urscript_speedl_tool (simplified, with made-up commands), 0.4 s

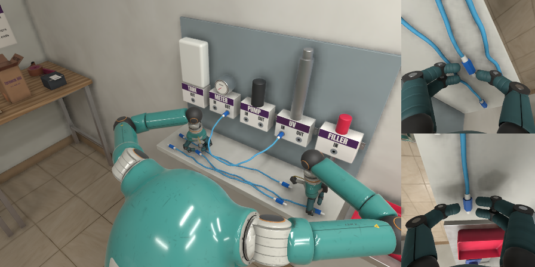R 382 878 673, 20 98 -6, 54 -6 84, 25, tips 0 -22 129, 12 20 130, -12 20 131. L -54 878 1026, 2 98 19, -98 6 -20, 25, tips 0 22 130, 12 -20 130, -12 -20 130. Base. Camera 902, -3 60 80, 100 5 0

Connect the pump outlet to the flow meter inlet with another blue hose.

right: speedl(in_tool([0.007, -0.001, 0.047, 0.00, 0.00, 0.00]), a=5)
right: rq_move(205)
right: set_thumb([0.000, 0.000, 0.000])
right: set_index([0.000, 0.000, 0.000])
right: set_middle([0.000, 0.000, 0.000])
left: speedl(in_tool([0.009, -0.003, 0.045, -0.01, -0.01, -0.16]), a=5)
left: rq_move(205)
left: set_thumb([0.000, 0.000, 0.000])
left: set_index([0.000, 0.000, 0.000])
left: set_middle([0.000, 0.000, 0.000])
set_base([0.000, 0.000, 0.000])
